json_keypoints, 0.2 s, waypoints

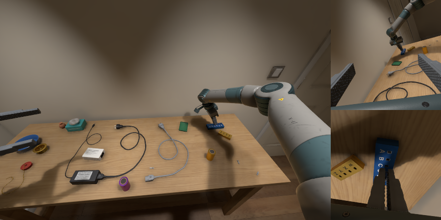R 746 -432 845, 1 -47 -88, 100 3 0, 5. L 497 427 1144, 37 -93 -7, -91 -34 -25, 128. Base. Camera 142 -8 1452, 79 -8 -61, -10 -99 0
{"right": {"points": [745.1, -375.7, 950.6, 733.8, -432.3, 844.7, 758.6, -431.6, 844.6]}, "left": {"points": [452.8, 537.7, 1152.1, 430.1, 401.3, 1124.9, 564.1, 451.7, 1162.5]}, "base": [0.0, 0.0, 0.000]}

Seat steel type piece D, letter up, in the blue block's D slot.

{"right": {"points": [744.9, -375.8, 944.9, 736.2, -432.4, 839.0, 756.2, -431.8, 838.9]}, "left": {"points": [452.8, 537.5, 1152.3, 430.0, 401.0, 1125.0, 564.0, 451.4, 1162.7]}, "base": [-0.1, 0.1, 0.000]}
